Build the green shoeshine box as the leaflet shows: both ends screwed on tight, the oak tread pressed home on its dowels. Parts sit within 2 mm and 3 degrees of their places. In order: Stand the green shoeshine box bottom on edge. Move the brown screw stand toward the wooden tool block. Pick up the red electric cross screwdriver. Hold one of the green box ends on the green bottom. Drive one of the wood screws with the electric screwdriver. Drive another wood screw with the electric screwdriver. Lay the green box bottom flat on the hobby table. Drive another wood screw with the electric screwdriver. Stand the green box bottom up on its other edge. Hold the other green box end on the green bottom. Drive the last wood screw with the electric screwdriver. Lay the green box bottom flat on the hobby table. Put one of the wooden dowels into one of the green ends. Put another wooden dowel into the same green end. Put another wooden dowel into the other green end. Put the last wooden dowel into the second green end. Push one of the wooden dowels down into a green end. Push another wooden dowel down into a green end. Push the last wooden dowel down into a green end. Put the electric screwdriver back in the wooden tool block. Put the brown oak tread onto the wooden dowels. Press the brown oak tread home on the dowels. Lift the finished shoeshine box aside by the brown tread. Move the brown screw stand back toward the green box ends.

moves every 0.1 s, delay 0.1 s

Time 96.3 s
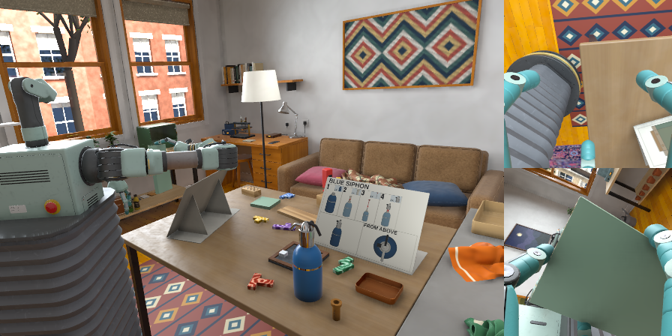C515 R387580613402504520502599489118t500451651i570531648m431533647e472570538 L336641619500600499531501595112t500564646i555468647m445468647e273568597

R487526505511501506500 L517511504501505499500
hold
hold
L501501501500500500500
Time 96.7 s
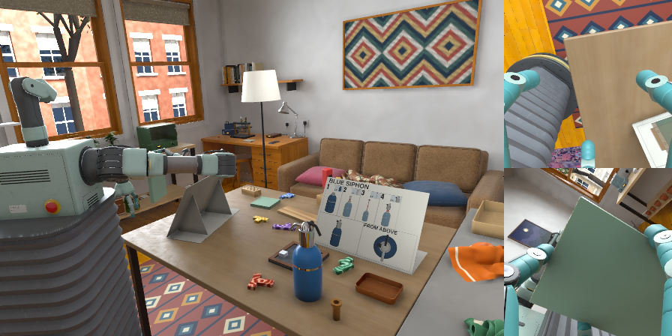C515 R384586614402497521496600499118t500451651i570531648m431533647e470575540 L339644619500600500535500594112t500564646i555468647m445468647e277570597

R501501501 L501501501
hold
B500502498
B501507492
Rm578481488 B502516482
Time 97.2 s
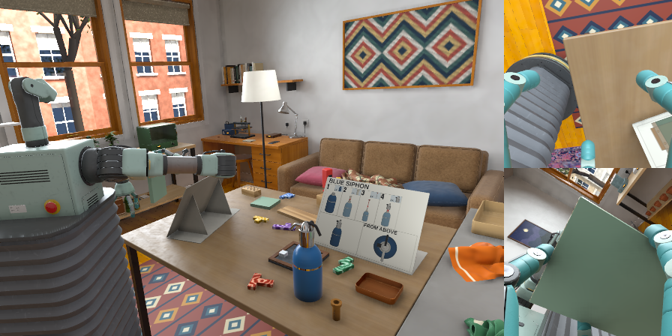C515 R384586614402496521496600499118t500451651i570531648m431533647e469575539 L340644619500600500536500593112t500564646i555468647m445468647e277570598

B503524472
B504533463
B505540455
B506547446
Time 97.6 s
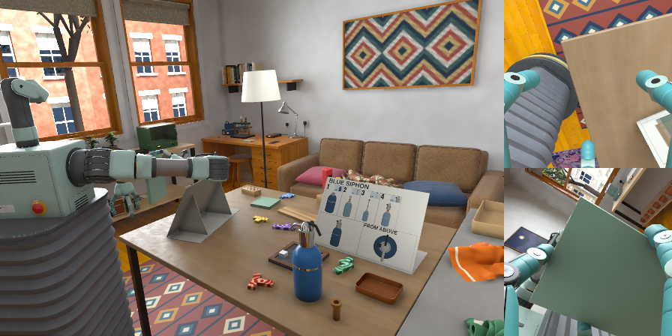C515 R383586610405497531496600499118t500451651i570531648m431533647e460575527 L339644620500600500545500589112t500564646i555468647m445468647e274570605

B508553438
B509559432
B510564427
B511568423
